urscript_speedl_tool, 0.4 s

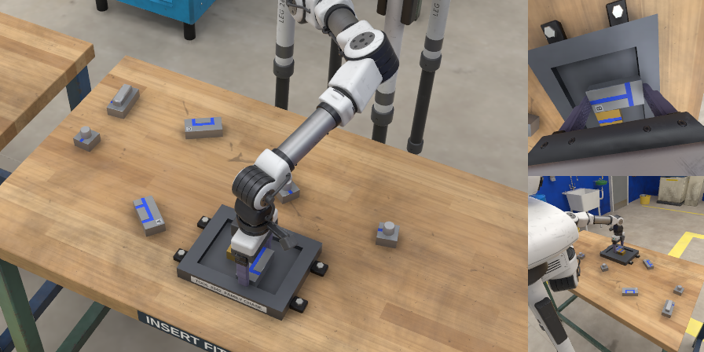R -4 1408 1085, 1 100 0, -45 1 -89, 87. Base. Camera 1452, 1 73 68, 100 -1 0

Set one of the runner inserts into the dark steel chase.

speedl(in_tool([0.000, -0.001, 0.008, 0.00, 0.00, 0.00]), a=5)
rq_move(20)
set_base([0.000, 0.000, 0.000])
